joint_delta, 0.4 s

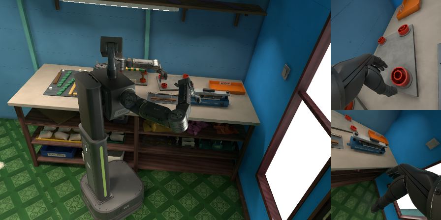R joints 135 80 -118 128 78 -73 50, 451 -302 275, 0 0 -100, 100 0 0, 81, tips 13 -10 103, 18 89 104, 3 90 105, -11 90 102, -24 88 86. L joints 75 39 -81 66 53 -56 46, 693 279 84, 1 1 -100, -98 -17 -1, 57, tips 13 -4 105, 18 -74 106, 3 -73 105, -11 -73 102, -23 -75 92. Torso joints 697. Base. Camera -564 -1188 1184, 54 60 -59, 78 -62 8

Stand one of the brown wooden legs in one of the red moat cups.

L531657534653556436469493t500496500i500502499m500504500r500504500l500504500 B500500500
